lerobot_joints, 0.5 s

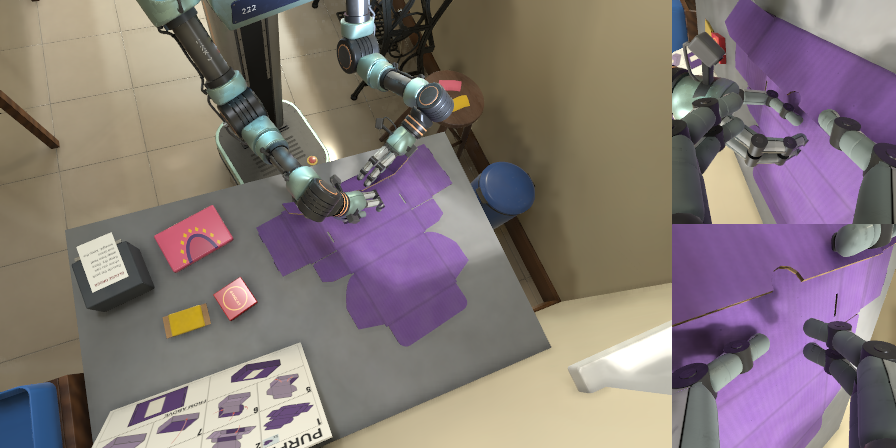R joints 31 -10 76 30 -94 -73, 596 -13 28, 14 64 -76, 7 76 65, 28, tips 0 -21 143, 12 24 146, -12 24 146. L joints 19 -6 97 46 -97 -60, 536 20 83, 17 -78 -60, -16 58 -80, 64, tips 0 39 146, 12 -43 147, -12 -43 147. Torso joints 627. Base. Camera 789 -351 895, -22 26 -94, 54 84 11
{"right_j1.pos": 30.9, "right_j2.pos": -10.4, "right_j3.pos": 75.9, "right_j4.pos": 29.6, "right_j5.pos": -93.8, "right_j6.pos": -72.8, "right_grip.pos": 22, "right_thumb_x.pos": 0.0, "right_thumb_y.pos": -20.9, "right_thumb_z.pos": 143.3, "right_index_x.pos": 11.5, "right_index_y.pos": 24.2, "right_index_z.pos": 146.2, "right_middle_x.pos": -11.5, "right_middle_y.pos": 24.2, "right_middle_z.pos": 146.2, "left_j1.pos": 19.4, "left_j2.pos": -6.2, "left_j3.pos": 97.4, "left_j4.pos": 46.0, "left_j5.pos": -97.4, "left_j6.pos": -60.1, "left_grip.pos": 51, "left_thumb_x.pos": 0.0, "left_thumb_y.pos": 38.6, "left_thumb_z.pos": 145.7, "left_index_x.pos": 11.5, "left_index_y.pos": -42.9, "left_index_z.pos": 146.9, "left_middle_x.pos": -11.5, "left_middle_y.pos": -42.9, "left_middle_z.pos": 146.9, "t1.pos": 626.8, "forward.pos": 0.0, "left.pos": 0.0, "turn_left.pos": 0.0}

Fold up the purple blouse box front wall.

{"right_j1.pos": 30.2, "right_j2.pos": -10.2, "right_j3.pos": 73.6, "right_j4.pos": 29.8, "right_j5.pos": -92.8, "right_j6.pos": -73.2, "right_grip.pos": 52, "right_thumb_x.pos": 0.0, "right_thumb_y.pos": -58.0, "right_thumb_z.pos": 147.3, "right_index_x.pos": 11.5, "right_index_y.pos": 24.5, "right_index_z.pos": 146.3, "right_middle_x.pos": -11.5, "right_middle_y.pos": 24.5, "right_middle_z.pos": 146.3, "left_j1.pos": 19.8, "left_j2.pos": -4.0, "left_j3.pos": 97.0, "left_j4.pos": 46.7, "left_j5.pos": -96.7, "left_j6.pos": -60.8, "left_grip.pos": 66, "left_thumb_x.pos": 0.0, "left_thumb_y.pos": 57.4, "left_thumb_z.pos": 144.8, "left_index_x.pos": 11.5, "left_index_y.pos": -42.9, "left_index_z.pos": 146.9, "left_middle_x.pos": -11.5, "left_middle_y.pos": -42.9, "left_middle_z.pos": 146.9, "t1.pos": 625.4, "forward.pos": -0.2, "left.pos": 0.1, "turn_left.pos": 0.0}
